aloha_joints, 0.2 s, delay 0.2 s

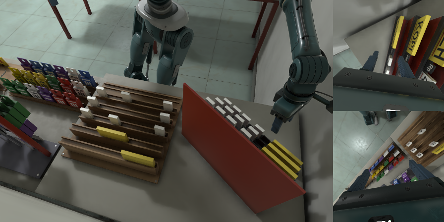R joints 114 9 -89 85 -67 97 -103, 416 25 374, 0 0 -100, 0 100 0, 110. L joints 89 122 -105 78 88 -69 -137, 90 752 127, 0 14 -99, 100 -6 -1, 56. Torso joints 445. Base. Camera 548 776 695, -33 -44 -84, -76 65 -4
[1.548, 2.135, -1.826, 1.353, 1.536, -1.203, -2.389, 0.51, 1.992, 0.164, -1.552, 1.481, -1.162, 1.691, -1.795, 1.00, 0.445, 0.000, 0.000, 0.000]

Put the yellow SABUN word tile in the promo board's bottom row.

[1.518, 2.243, -1.757, 1.467, 1.524, -1.250, -2.385, 0.55, 1.993, 0.164, -1.552, 1.481, -1.162, 1.691, -1.795, 1.00, 0.445, 0.000, 0.000, 0.000]
